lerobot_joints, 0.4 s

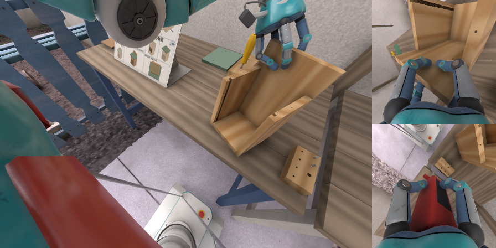R joints 77 61 -69 131 -87 87 -84, 329 -187 1171, -1 2 -100, 99 -17 -1, 34, tips 0 -25 122, 22 0 122, 0 23 122, -26 0 122. L joints 51 4 -14 60 62 -100 -35, 496 19 1069, -26 -60 -75, -42 78 -47, 17, tips 0 14 121, 15 0 123, 0 -16 122, -16 0 122. Torso joints 643. Base. Head 35 55. Camera 136 41 1226, 47 33 -82, 57 -82 0
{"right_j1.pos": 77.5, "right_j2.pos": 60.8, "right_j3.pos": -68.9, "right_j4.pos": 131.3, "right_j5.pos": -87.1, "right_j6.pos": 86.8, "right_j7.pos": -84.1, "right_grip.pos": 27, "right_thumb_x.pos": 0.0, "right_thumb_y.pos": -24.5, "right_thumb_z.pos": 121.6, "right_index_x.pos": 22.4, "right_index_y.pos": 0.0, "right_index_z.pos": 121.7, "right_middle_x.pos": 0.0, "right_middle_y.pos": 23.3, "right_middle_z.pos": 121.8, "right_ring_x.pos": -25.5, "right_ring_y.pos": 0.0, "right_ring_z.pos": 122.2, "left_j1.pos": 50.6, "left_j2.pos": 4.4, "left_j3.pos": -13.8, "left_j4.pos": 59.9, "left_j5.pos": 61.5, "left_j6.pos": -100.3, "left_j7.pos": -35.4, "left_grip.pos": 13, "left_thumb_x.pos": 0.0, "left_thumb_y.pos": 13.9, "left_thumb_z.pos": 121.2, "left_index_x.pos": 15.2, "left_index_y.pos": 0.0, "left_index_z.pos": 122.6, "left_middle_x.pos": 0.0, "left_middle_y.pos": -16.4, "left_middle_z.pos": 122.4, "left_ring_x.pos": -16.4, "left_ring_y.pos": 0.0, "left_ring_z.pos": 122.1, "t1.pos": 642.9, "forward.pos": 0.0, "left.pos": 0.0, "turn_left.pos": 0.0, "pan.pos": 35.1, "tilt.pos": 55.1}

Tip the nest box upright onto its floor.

{"right_j1.pos": 77.6, "right_j2.pos": 60.9, "right_j3.pos": -68.8, "right_j4.pos": 131.4, "right_j5.pos": -87.0, "right_j6.pos": 86.9, "right_j7.pos": -84.0, "right_grip.pos": 15, "right_thumb_x.pos": 0.0, "right_thumb_y.pos": 14.5, "right_thumb_z.pos": 90.6, "right_index_x.pos": -24.6, "right_index_y.pos": 0.0, "right_index_z.pos": 72.6, "right_middle_x.pos": 0.0, "right_middle_y.pos": -24.6, "right_middle_z.pos": 72.7, "right_ring_x.pos": 24.5, "right_ring_y.pos": 0.0, "right_ring_z.pos": 72.1, "left_j1.pos": 50.6, "left_j2.pos": 4.4, "left_j3.pos": -13.8, "left_j4.pos": 60.0, "left_j5.pos": 61.6, "left_j6.pos": -100.6, "left_j7.pos": -35.0, "left_grip.pos": 15, "left_thumb_x.pos": 0.0, "left_thumb_y.pos": 16.2, "left_thumb_z.pos": 121.5, "left_index_x.pos": 17.2, "left_index_y.pos": 0.0, "left_index_z.pos": 122.6, "left_middle_x.pos": 0.0, "left_middle_y.pos": -18.4, "left_middle_z.pos": 122.4, "left_ring_x.pos": -18.4, "left_ring_y.pos": 0.0, "left_ring_z.pos": 122.1, "t1.pos": 643.0, "forward.pos": -0.1, "left.pos": 0.0, "turn_left.pos": 0.0, "pan.pos": 35.0, "tilt.pos": 55.0}
